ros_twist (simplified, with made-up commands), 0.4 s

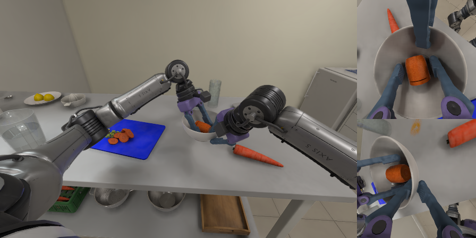R 503 173 1010, 28 51 -81, -40 -71 -58, 4. L 535 228 1008, 7 -49 -87, -99 3 -10, 60. Camera 115 50 1329, 70 47 -54, 56 -83 0

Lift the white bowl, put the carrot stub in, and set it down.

right_twist: {linear: {x: -0.001, y: 0.009, z: -0.007}, angular: {x: 0.00, y: 0.00, z: 0.00}}
right_gripper: {position: 0.000}
left_twist: {linear: {x: -0.005, y: 0.031, z: 0.138}, angular: {x: 0.00, y: 0.00, z: 0.00}}
left_gripper: {position: 0.060}
